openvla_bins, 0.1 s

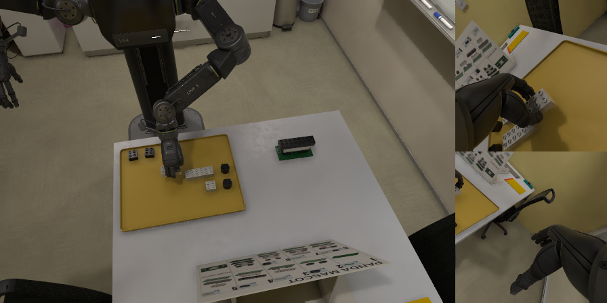R -604 -171 913, -1 58 82, 20 80 -57, 81, tips 13 -10 103, 18 89 104, 3 90 105, -11 90 102, -24 88 86. L -187 59 1050, -1 59 81, -20 -80 57, 27, tips 12 -19 104, 20 -59 105, 5 -59 105, -8 -34 50, -18 -33 45. Base. Camera 1709, 1 -58 -81

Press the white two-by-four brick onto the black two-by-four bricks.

128 128 128 128 128 128 255 128 128 128 128 128 128 128 128 128 128 128 128 128 128 128 147 122 129 128 128 128 38 128 128 128 128 128 128 128 128 128 128 128 128 128 128 128 128 128 128
